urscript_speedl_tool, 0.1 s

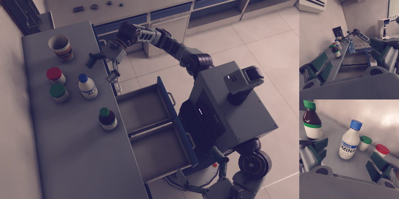R -216 769 495, -58 28 -77, -80 0 60, 112. L 142 648 115, -52 7 85, 85 -2 52, 112. Camera 2255, 1 90 44, 100 -1 0

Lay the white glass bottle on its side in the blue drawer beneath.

speedl(in_tool([-0.001, 0.000, 0.160, 0.00, 0.00, 0.00]), a=5) # right
rq_move(0) # right
speedl(in_tool([0.000, 0.000, 0.000, 0.00, 0.00, 0.00]), a=5) # left
rq_move(0) # left
